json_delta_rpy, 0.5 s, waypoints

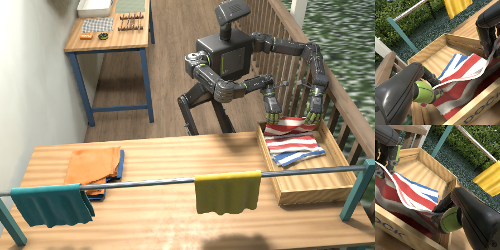R 476 17 935, 18 -1 -98, 91 -37 17, 0, tips 15 34 123, 21 47 125, 5 44 124, -12 46 121, -28 49 109. L 562 157 934, 4 -25 -97, -76 62 -19, 0, tips 15 -39 125, 22 -51 126, 7 -51 126, -12 -47 122, -28 -49 109. Base. Camera 1407 -1050 2119, -65 37 -66, 52 86 -3

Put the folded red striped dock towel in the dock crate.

{"right": {"position": {"x": 58.4, "y": -31.9, "z": -32.3}, "rotation": {"roll": 1.2, "pitch": 4.4, "yaw": -2.9}, "thumb": {"thumb_x": 4.0, "thumb_y": 33.1, "thumb_z": -16.6}, "index": {"index_x": -2.7, "index_y": -21.0, "index_z": -11.4}, "middle": {"middle_x": 0.6, "middle_y": -8.2, "middle_z": -5.0}, "ring": {"ring_x": -0.1, "ring_y": 0.2, "ring_z": 0.1}, "little": {"little_x": 0.1, "little_y": 0.0, "little_z": 0.0}}, "left": {"position": {"x": 48.3, "y": -22.8, "z": -30.8}, "rotation": {"roll": 1.4, "pitch": 3.7, "yaw": -3.8}, "thumb": {"thumb_x": 5.7, "thumb_y": -39.3, "thumb_z": -22.2}, "index": {"index_x": -3.7, "index_y": 23.1, "index_z": -11.8}, "middle": {"middle_x": -2.3, "middle_y": 12.7, "middle_z": -6.5}, "ring": {"ring_x": 0.0, "ring_y": 0.1, "ring_z": 0.0}, "little": {"little_x": 0.1, "little_y": -0.5, "little_z": 0.0}}, "base": {"forward": 0.0, "left": 0.1, "turn_left": 0.0}}
